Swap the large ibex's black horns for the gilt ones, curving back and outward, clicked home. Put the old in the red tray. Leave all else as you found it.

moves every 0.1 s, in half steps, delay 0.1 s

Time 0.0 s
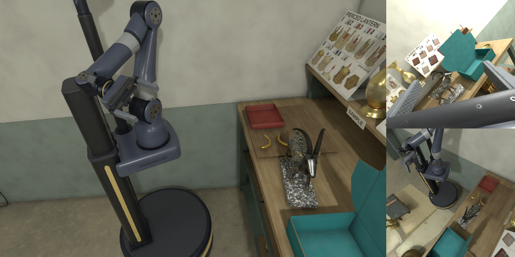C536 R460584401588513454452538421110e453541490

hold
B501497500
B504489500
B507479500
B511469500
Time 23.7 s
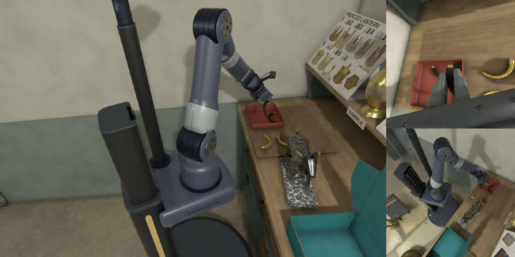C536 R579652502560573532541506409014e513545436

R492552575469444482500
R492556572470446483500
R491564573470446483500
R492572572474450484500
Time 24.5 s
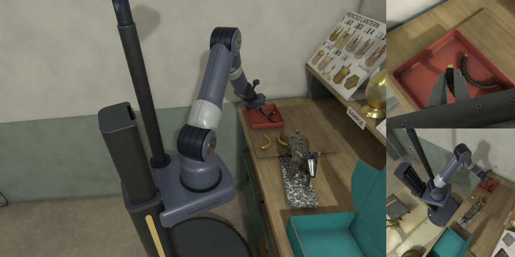C536 R576682528551576540584467456014e525567464

R500532497
R500518497
R500508497
hold
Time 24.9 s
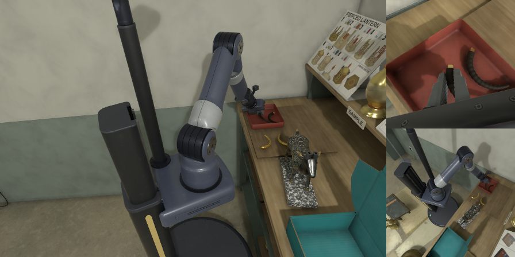C536 R576688529551576540584468456014e526570467

hold
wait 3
R498496496
hold
hold
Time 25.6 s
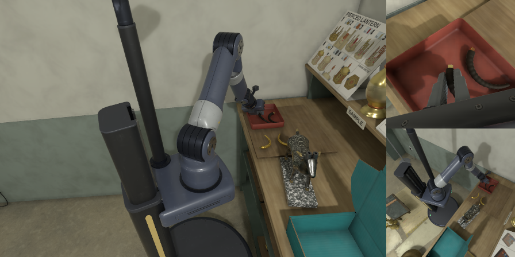C536 R576688528551576540584468456014e526570467

hold
R500498497500500500519
hold
hold
hold
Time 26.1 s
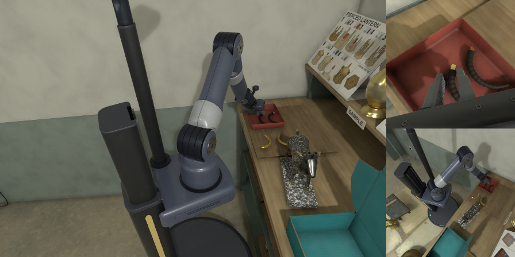C536 R576688528551576540584468456032e526570467

hold
hold
R495484496
R491458492
R493440481506514502500
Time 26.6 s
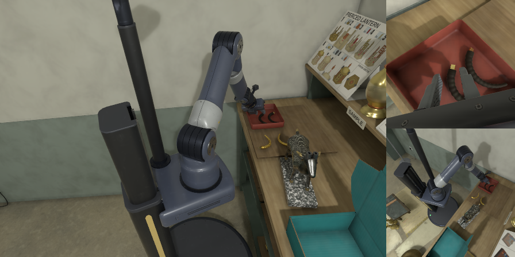C536 R575685528551576540584468456033e526569466

R500438466513538506500
R508452460518554507500
R512470458519562508500
R513482459521566509500
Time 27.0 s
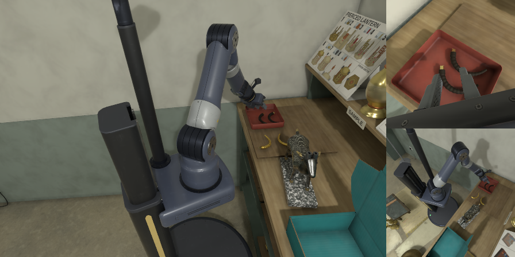C536 R576674521558575532568477430033e521561460

R512486461522568508500
R511488459520568507500
R511492459520568507500
R511494459520568507500
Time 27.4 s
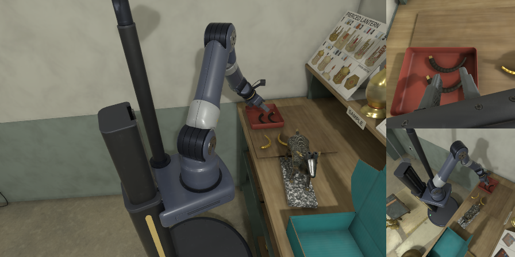C536 R579671512565576509518496402033e519560459

R511496459519568505500
R509496458519568505500
R508496460518566507500
R508498460516568506500
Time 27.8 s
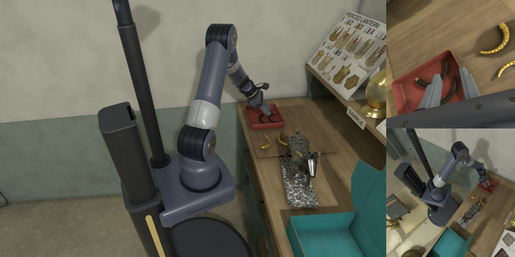C536 R581670503560579487466510406033e520561460

R506500461515568504500
R505500460515568504500
R505500460515568504500
R502502460513570506500
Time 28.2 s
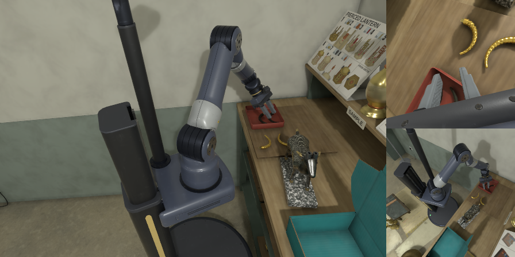C536 R582671495545584468424517438033e525563460

R501504462510568506500
R501504462509570508500
R500502463506570508500
R498504465505570509500
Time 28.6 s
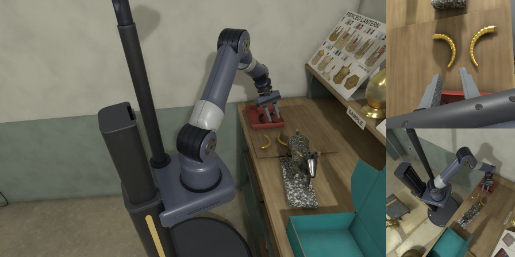C536 R582672487520588457402515486033e532567459

R498504465504570511500
R497506466500568513500
R496506468498568514500
R494506469497568516500
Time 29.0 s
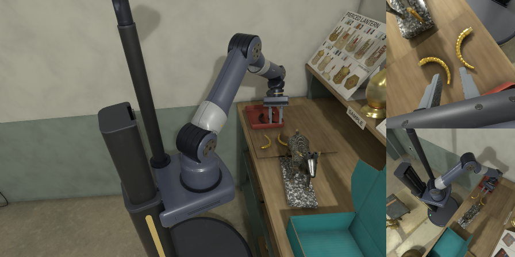C536 R582673480487588455408506538033e542572457

R494504469495568519500
R493506471492566522500
R492506472492564525500
R489508473490562528500
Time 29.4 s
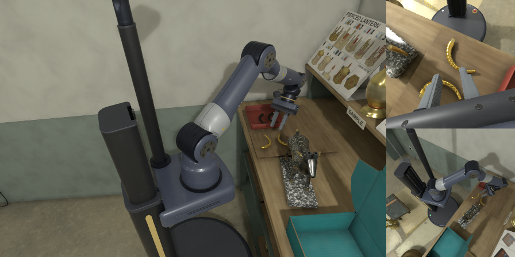C536 R580674474453581466438497579033e553579451

R487510471486560533500
R482516472483552536500
R472526471483542536500
R467530477487528528500
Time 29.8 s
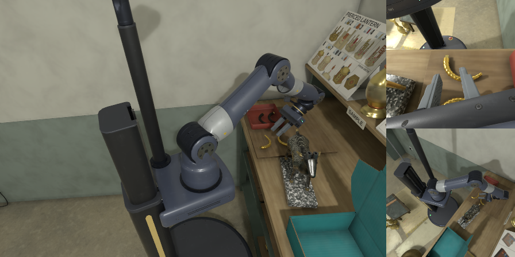C536 R578677469426564480471497596033e562587447

R470526486494512513500
R481516495
hold
R498500499
